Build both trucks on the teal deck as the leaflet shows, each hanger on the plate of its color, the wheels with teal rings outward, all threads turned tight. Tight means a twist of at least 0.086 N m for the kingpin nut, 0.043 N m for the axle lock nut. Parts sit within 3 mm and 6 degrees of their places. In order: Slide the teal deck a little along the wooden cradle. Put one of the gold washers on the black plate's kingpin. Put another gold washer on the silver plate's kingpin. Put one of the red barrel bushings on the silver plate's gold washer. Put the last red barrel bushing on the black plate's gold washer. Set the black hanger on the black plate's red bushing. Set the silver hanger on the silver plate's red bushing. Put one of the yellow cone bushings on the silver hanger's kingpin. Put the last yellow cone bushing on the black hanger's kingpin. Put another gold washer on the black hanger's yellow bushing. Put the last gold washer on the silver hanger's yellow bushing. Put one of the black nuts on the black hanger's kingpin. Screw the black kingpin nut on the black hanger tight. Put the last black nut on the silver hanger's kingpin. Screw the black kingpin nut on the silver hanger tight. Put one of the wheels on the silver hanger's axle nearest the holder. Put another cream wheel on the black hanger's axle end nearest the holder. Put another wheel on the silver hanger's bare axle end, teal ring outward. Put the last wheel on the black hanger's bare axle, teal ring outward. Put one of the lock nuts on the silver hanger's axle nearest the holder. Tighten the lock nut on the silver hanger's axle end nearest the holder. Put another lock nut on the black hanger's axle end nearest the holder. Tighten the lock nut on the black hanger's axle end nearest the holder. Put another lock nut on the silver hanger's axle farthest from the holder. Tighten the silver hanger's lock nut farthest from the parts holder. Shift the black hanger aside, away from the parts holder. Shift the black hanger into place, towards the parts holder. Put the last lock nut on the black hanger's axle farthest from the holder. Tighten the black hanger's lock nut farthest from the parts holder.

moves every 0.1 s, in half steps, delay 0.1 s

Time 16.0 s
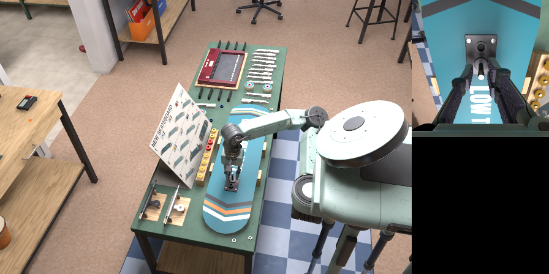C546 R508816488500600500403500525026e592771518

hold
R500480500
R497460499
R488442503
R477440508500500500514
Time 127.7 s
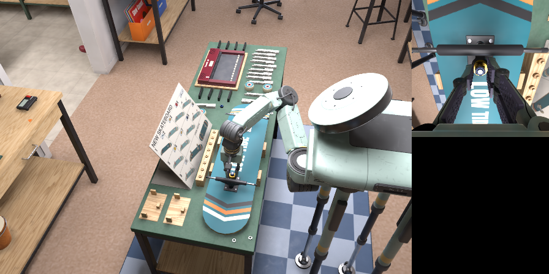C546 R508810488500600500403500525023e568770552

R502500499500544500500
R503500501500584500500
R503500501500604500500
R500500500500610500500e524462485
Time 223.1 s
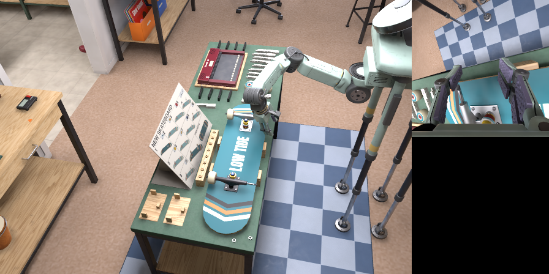C546 R557809553537591518453535419064e585763616

R490456570521510518500e534446528
R487454588524512520500e546432532
R489464599527514523500e551436539
R489480602526516526500e546456547
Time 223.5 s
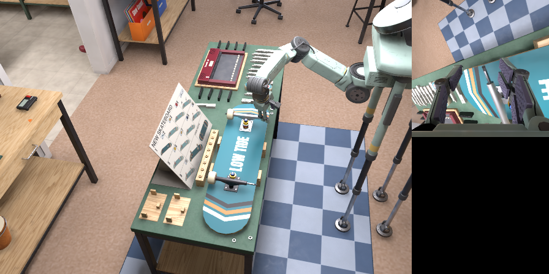C546 R555801569527592529442540429064e592753621

R486502606524514527500e539478558
R484518605523512528500e536494565
R486528606521512529500e538498564
R487534607519514530500e539504565
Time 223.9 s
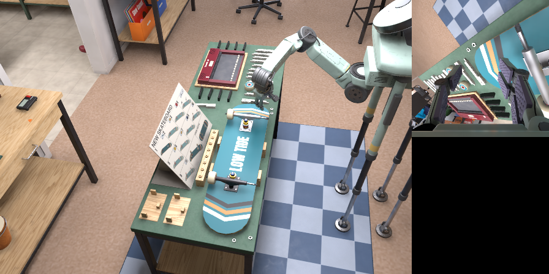C546 R552802590512589543427537443064e601747633

R487534607519512530500e532522570
R485536607521512529500e532522565
R485536607521512529500e536510553
R487534607522512531500e536518553
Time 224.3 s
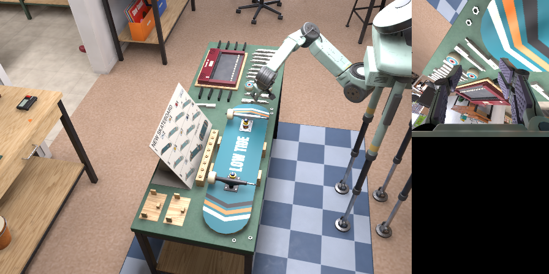C546 R550809613498584555415528455064e608751647

R488534605520512532500e534532557
R486536606519514530500e533528552
R486534606519514530500e535514540
R486532606521512529500e533510534
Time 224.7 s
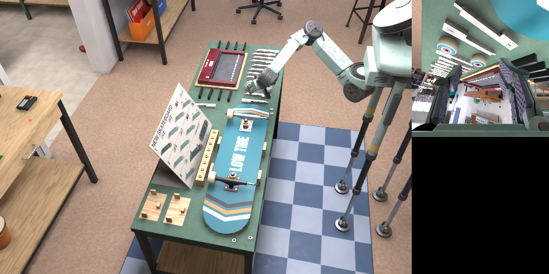C546 R547816635486573567407513466064e616755658

R488530590519510526500
R491522567513508520500
R496512538507504512500
hold
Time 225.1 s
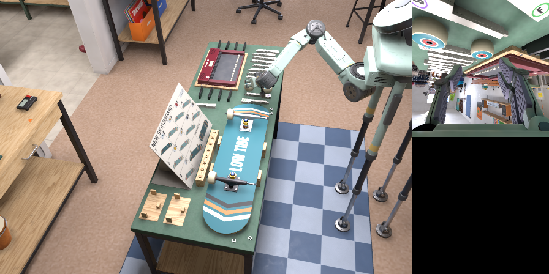C546 R545822652480562576403501474064e621757663

hold
hold
hold
R494510516
R487524532
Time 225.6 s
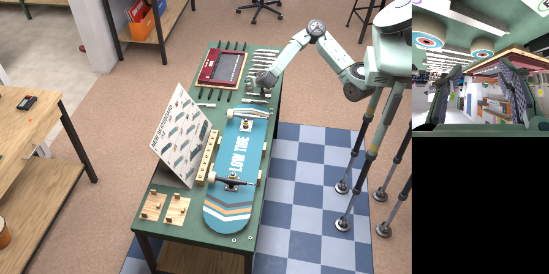C546 R545822653479561576404500474064e622757664

R484538538
R485544533
R490544518
R495540508
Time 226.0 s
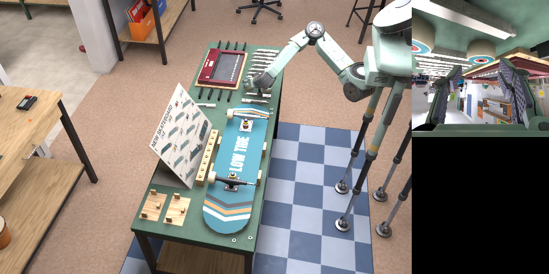C546 R542829660480561576403500474064e621761666

R498524501
hold
hold
R502500499498500501466
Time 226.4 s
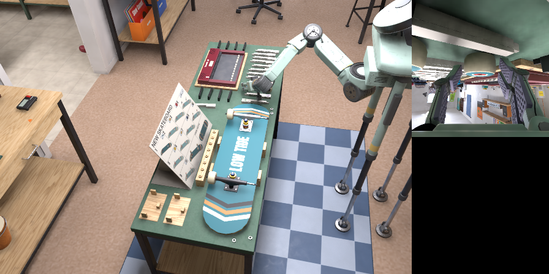C546 R541834661479561576404500474064e620764666

hold
hold
hold
hold
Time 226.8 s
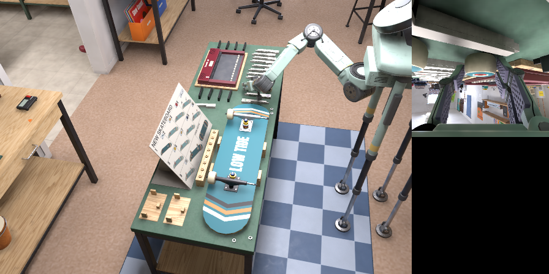C546 R541834660479562576403500474051e620764666

hold
hold
hold
R498478501
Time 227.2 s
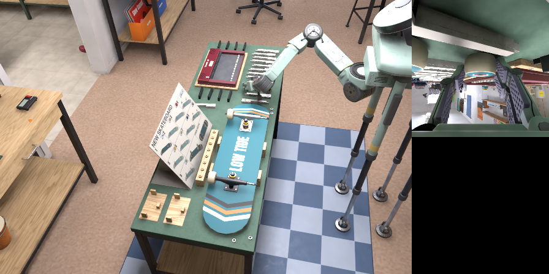C546 R541834660479562576403499474051e620764666

R500454500e514482500
R507432493497500502500e524494511
R518426484494502506500e530496517
R535426466486504516500e541486517
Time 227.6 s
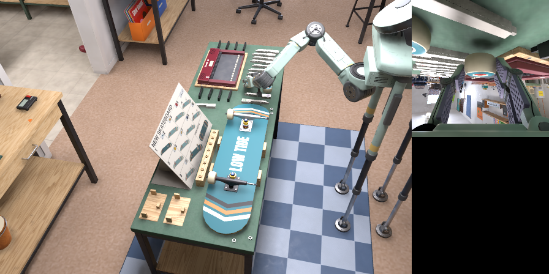C546 R542826660479563575404499474051e623762667

R553428445480508524500e550478516
R563430432475510528500
R564432429473510529500
R556444424472510527500
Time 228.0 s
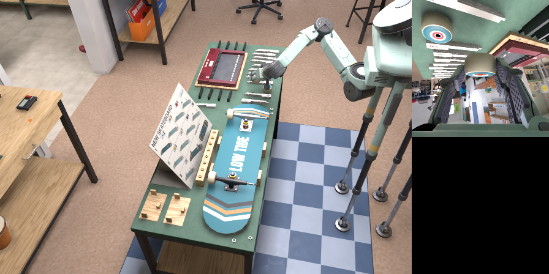C546 R552811650471568567404481479051e633759671

R549458417471510525500
R537476405470512524500
R528492395467512523500
R515510386465512520500
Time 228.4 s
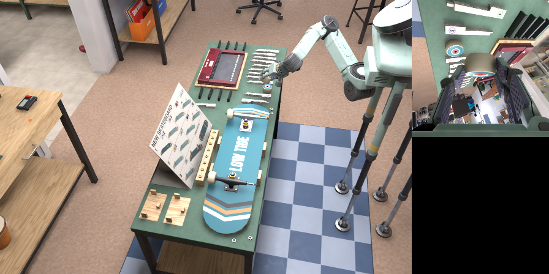C546 R562801633462574555409460492051e638757672

R509520383465512520500e438514477
R506524378465514520500e430514471
R506526378464512518500
R506526378464512518500
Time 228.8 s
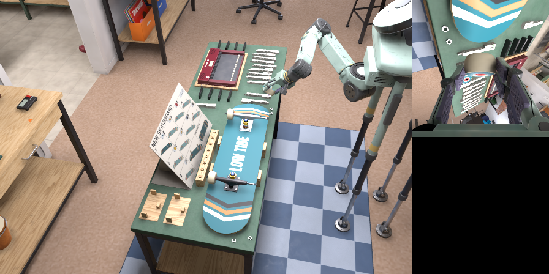C546 R565804609455579541416447511051e627759668

R507524380465512520500
R507522380465512520500
R505522381465510520500e433506443
R505520400470510516500e441508448
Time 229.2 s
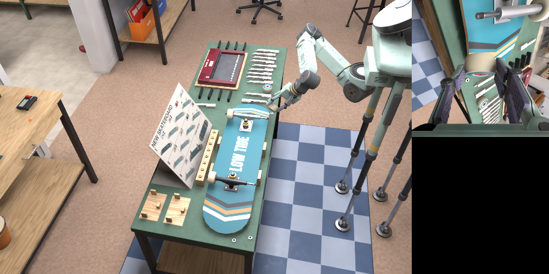C546 R566809584447581525426441532051e613760658

R505516421473512513500
R503508456465532512500
R500502481454554513500
R499502498448568514500
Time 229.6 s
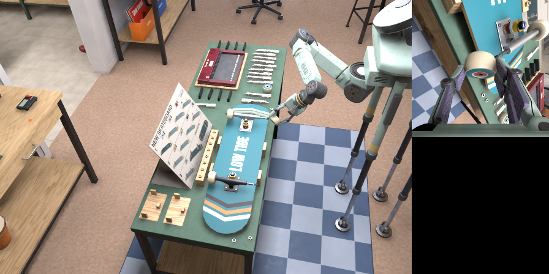C546 R567812568440579515438443554051e603761649

R498500501446570513500
R500500500446570513500
R500498500446570513500e502500499
R500500500448572514500
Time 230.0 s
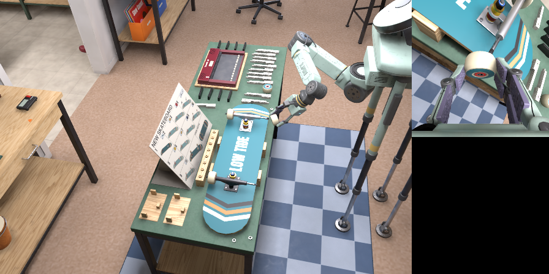C546 R567813567441579514479468592051e601764649

R500500500451566512500
R500500500468544509500
R500500500488516503500
hold
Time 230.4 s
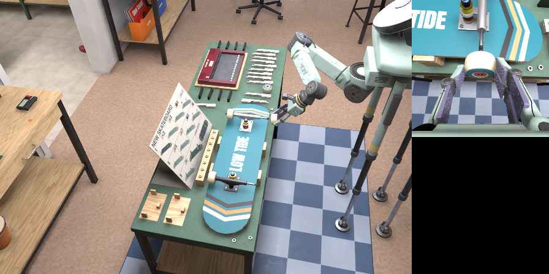C546 R567813567440579515523499597051e601764649

hold
R500500500503498512500
R500500500507498522500
R500500500508498528500
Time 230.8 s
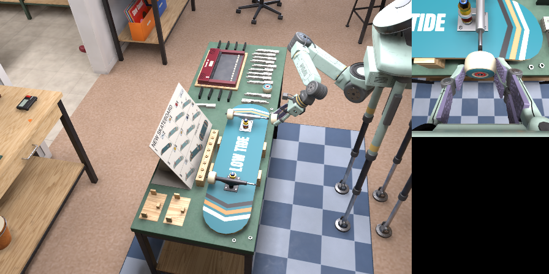C546 R567813567438577515524500597051e601764649

R498502501506498525500
R492502503503498517500
R486500504
R484500505
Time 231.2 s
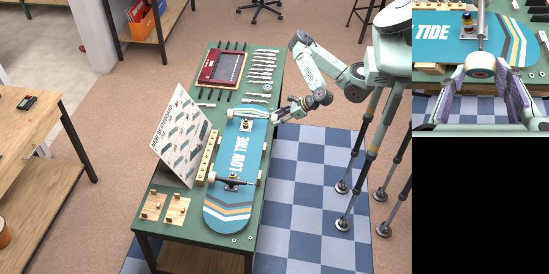C546 R566813568426565517522500597051e601760646

R486500504
R490500504
R496500500
hold
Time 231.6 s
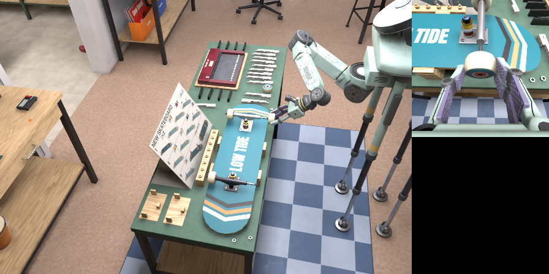C546 R563813568426565517522500597051e602761647

hold
R488498503
R475498506
R468500509
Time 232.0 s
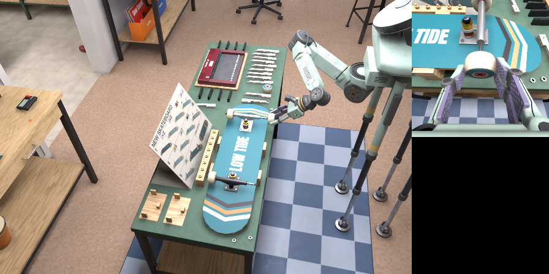C546 R562813568426565517523500597051e602761647

R468500509
R472500508
R478498507
R486498504
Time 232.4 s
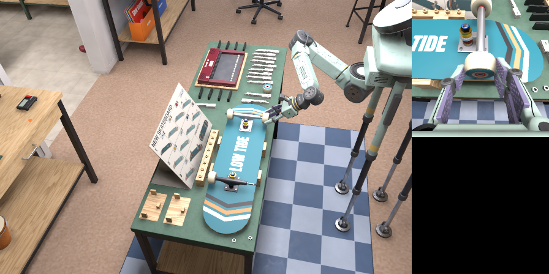C546 R556813570426565517523500597051e603762649

hold
hold
hold
R500500500500500500513
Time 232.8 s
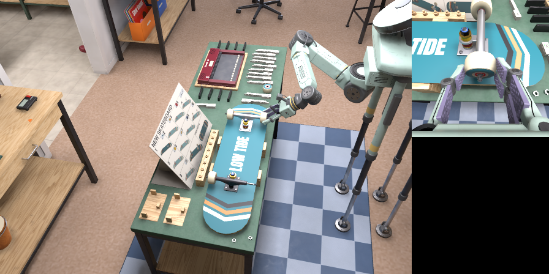C546 R554813571426565517522500597051e603763650

hold
hold
hold
hold
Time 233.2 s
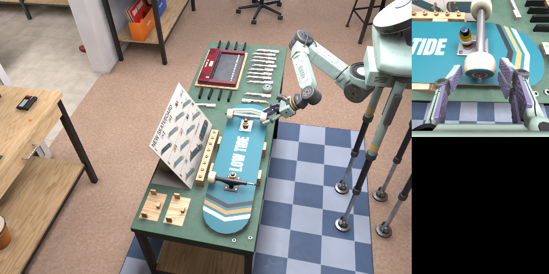C546 R554813571426565517522500597064e603763650

hold
hold
hold
R517484497
R536468496498502501500
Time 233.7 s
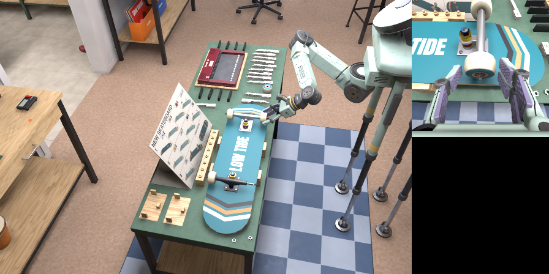C546 R554813571426565517522500597064e603763650

R542448514491502501500
R538438538481502500500
R527438568470502498500
R518450588463502497500
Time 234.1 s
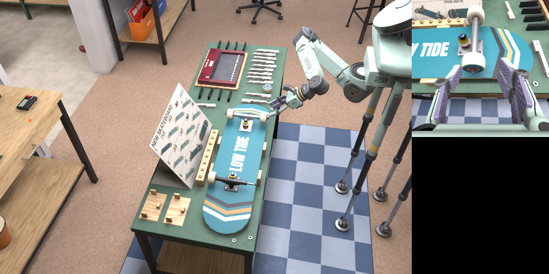C546 R562802575426566512523509597064e609762656

R511470600460504497500e609614613
R511490604458504498500e619636598
R512512606459504495500e621648572
R512528606461504494500
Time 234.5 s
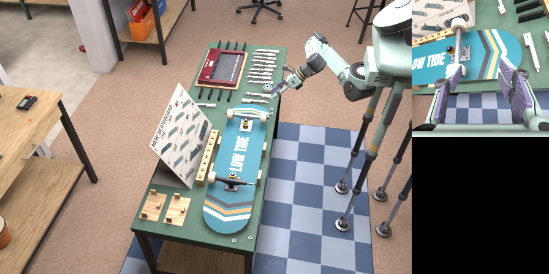C546 R565797596428569493526536590064e631783678

R510532591466504495500
R509528570469508496500
R506516539458530489500
R502506515441554481500
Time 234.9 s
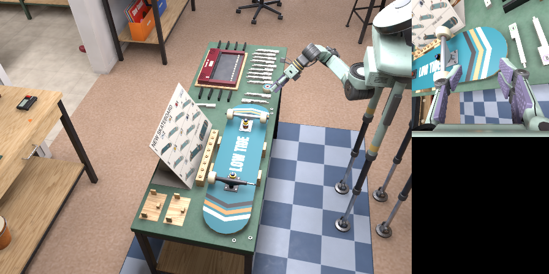C546 R567803613429568479532557576064e654811685

R498500501431568477500
R499500498429570478500
R500500500429570478500
R500500500429570478500
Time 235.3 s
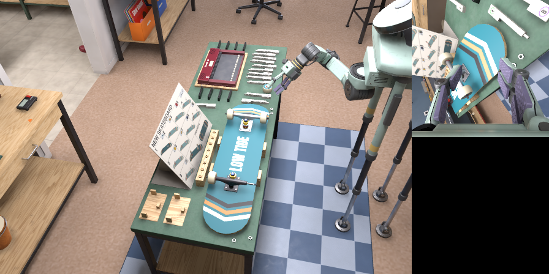C546 R567803613430568479566573518064e654815684

R500500500429570478500
R500502504432566479500
R503510527449544483500
R506522555463520486500
